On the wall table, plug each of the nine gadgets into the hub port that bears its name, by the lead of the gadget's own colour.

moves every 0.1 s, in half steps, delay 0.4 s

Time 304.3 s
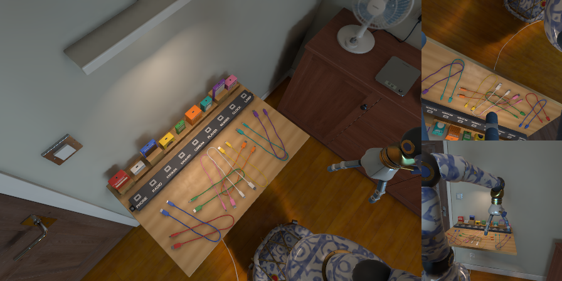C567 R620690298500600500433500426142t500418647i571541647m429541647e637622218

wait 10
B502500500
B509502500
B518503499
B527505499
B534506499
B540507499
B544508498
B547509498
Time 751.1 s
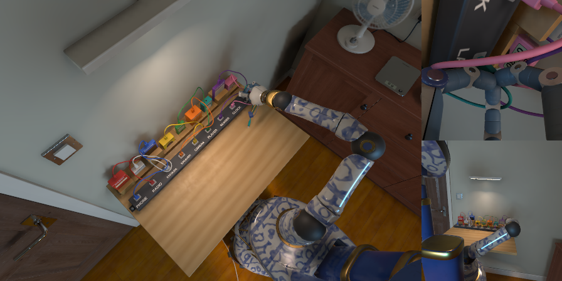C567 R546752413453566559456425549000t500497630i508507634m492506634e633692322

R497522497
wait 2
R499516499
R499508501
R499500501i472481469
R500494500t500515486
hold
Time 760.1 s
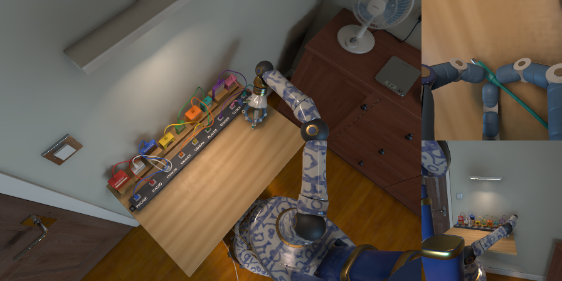C567 R556765379491582444512557582010t500484633i512505633m489504633e600711343

Rt500504498i493498496m507498495
Ri493499496
Ri492498495m508498494
R500498500t500504499m509498494
R500486500i491498494m510498493
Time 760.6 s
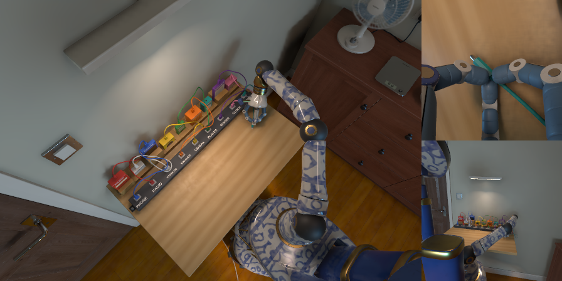C567 R556765380491582444511557582005t500488632i510503633m492502633e600712344

R500472500t500504498i490497493m510497492e496498502
R500462500t500504498i489496493m511496492
R500458500t500504498i488496492m512495491e484484496
R499458499t500505498e469466489
R500470500t500505497i487495491m513494490e473472491
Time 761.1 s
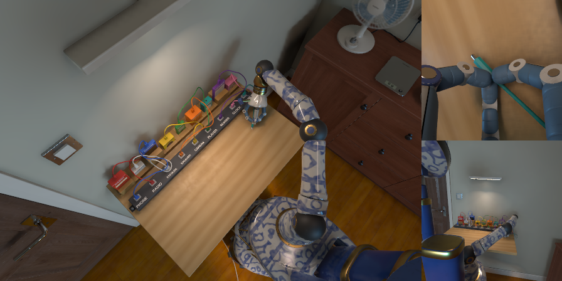C567 R556764380491582444512557582002t500491630i510503633m492502634e599711343

Rt500506497i486495490m514494489e487488496
Rt500506496i486494489m515493488
Rt500507496i485494488m516493487
Rt500507495i484493487m517492486
Rt500508495
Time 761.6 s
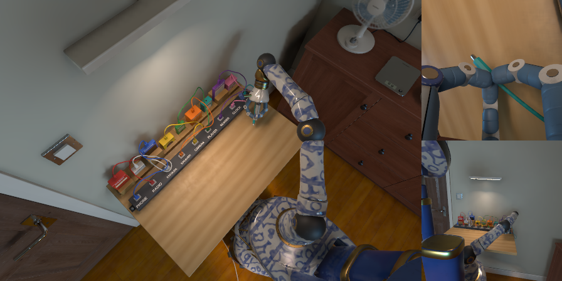C567 R556754380491582444512557582001t500492630i509503633m492502634e595706341

R499486499507500504500i483493486m518491485
R494460497520500511500t500509494i482492485m519491484
R491432497541498520500m519491483
R487416496567494531500t500510493i481492483m520490482
R482408496586490538500i481491483m521490482
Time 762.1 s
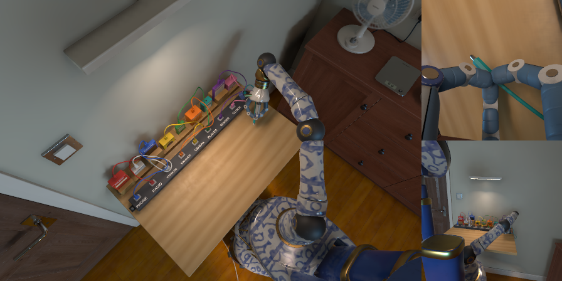C567 R556754380491582444511557582001t500493630i509503634m492503634e596705341

R477410495594482538500t500511493i480491482m521490481e579378343
R467420499593474531500t500511492i479490481m522489480e556410352
R458426504592468525500i479490480m522489479e537436369
R441432507589462517500t500512491i478490479m523488478e522460402
R425440511585456507500i477489478m524488477
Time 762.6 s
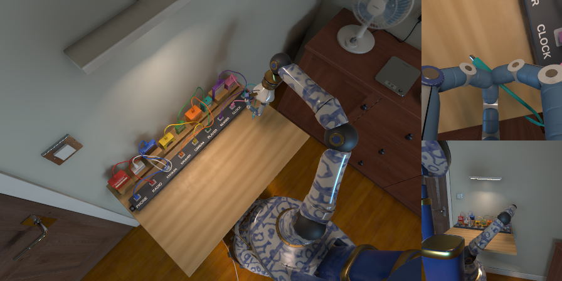C567 R552735381471595492497508600001t500493630i509503634m492503634e614675313

R408452517575452500500t500513490m524488476
R394466523565452496500i476489477m525487476
R383488529547462495500t500514489i476488475m525487474
R380516535523482497500i475488475m526487474
R393540539t500515488i475488474m526486473
